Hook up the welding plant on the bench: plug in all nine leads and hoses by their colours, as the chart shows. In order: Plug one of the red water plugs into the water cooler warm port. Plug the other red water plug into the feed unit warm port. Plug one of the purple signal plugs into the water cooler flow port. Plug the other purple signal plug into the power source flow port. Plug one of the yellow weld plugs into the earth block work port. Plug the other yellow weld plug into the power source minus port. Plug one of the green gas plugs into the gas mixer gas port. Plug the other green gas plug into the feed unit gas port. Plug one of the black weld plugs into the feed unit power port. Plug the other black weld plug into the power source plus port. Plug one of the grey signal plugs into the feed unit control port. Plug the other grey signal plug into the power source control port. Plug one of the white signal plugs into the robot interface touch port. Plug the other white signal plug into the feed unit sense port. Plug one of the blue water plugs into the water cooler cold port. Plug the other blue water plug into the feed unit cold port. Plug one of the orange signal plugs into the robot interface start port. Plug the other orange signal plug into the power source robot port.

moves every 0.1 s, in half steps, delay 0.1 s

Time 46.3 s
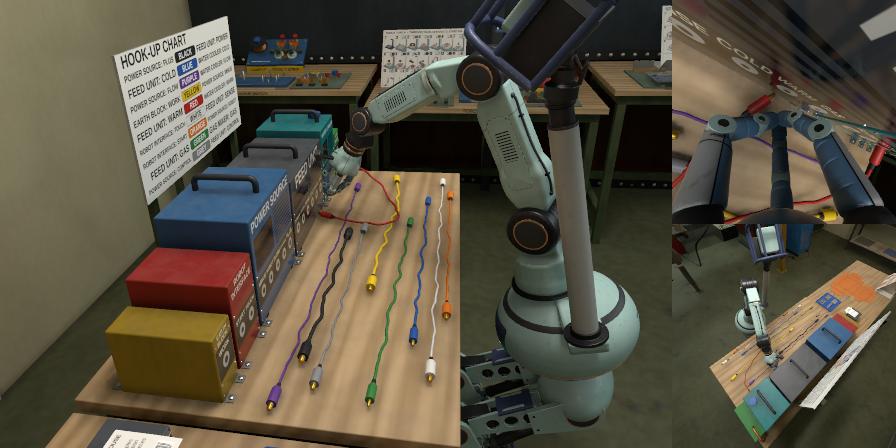C528 R491662614455586522519486597003t500485642i505496645m495496646e582570554

hold
Rt500497504i498506501
Rt500502502
Rt500505500
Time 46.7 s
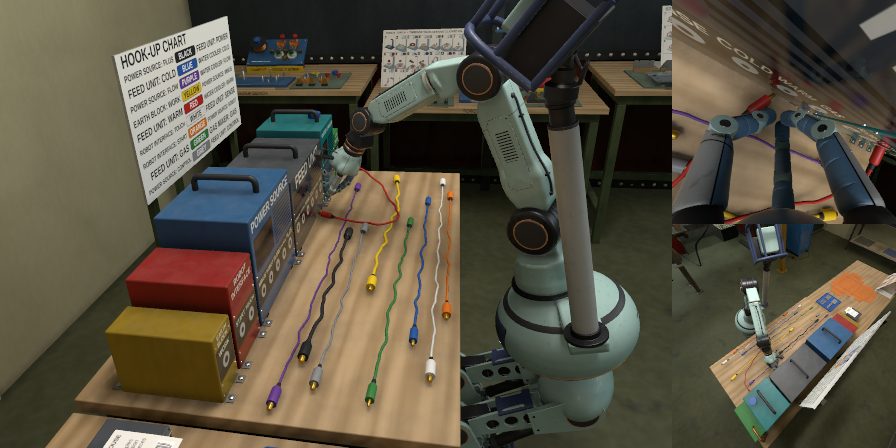C528 R491662614455586522519486597005t500481647i507501648m494502648e582570554

R494500501t500506500
R491500501t500506500
Rt500505500
Rt500506500
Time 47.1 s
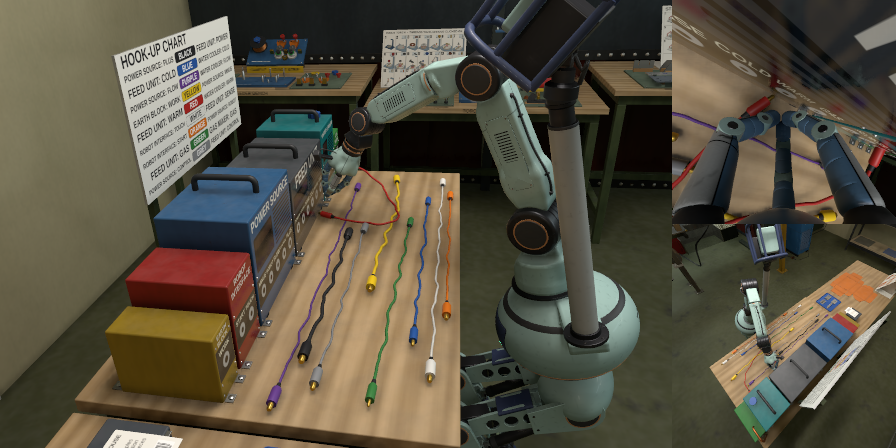C528 R490662614455586522519486597002t500487647i507502648m494502648e581570554

Rt500497500i502503499m498502499
Rt500490498
Rt500490498
Rt500487499
